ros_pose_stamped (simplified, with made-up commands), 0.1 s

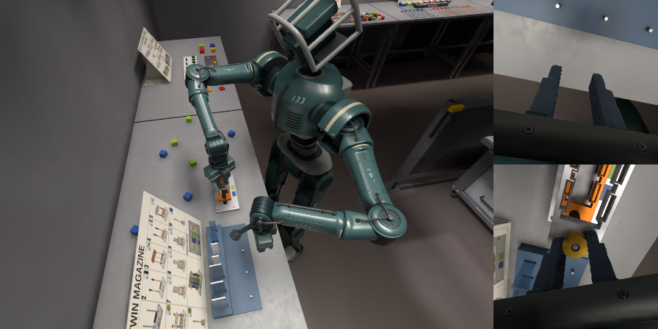R 417 20 155, -2 0 -100, -99 -17 2, 24. L 420 303 147, 0 0 -100, -34 -94 0, 32. Base. Camera 626 581 919, -34 -58 -74, -86 51 -1
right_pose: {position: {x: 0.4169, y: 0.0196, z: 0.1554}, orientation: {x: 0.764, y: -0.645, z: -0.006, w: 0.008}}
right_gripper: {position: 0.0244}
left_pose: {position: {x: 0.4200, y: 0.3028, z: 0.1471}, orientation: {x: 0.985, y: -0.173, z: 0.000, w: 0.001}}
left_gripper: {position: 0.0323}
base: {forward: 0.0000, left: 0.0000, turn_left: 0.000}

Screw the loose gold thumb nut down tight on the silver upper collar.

right_pose: {position: {x: 0.4185, y: 0.0181, z: 0.1554}, orientation: {x: 0.821, y: -0.571, z: -0.006, w: 0.009}}
right_gripper: {position: 0.0344}
left_pose: {position: {x: 0.4204, y: 0.3026, z: 0.1472}, orientation: {x: 0.985, y: -0.173, z: 0.000, w: 0.001}}
base: {forward: -0.0002, left: 0.0001, turn_left: 0.000}
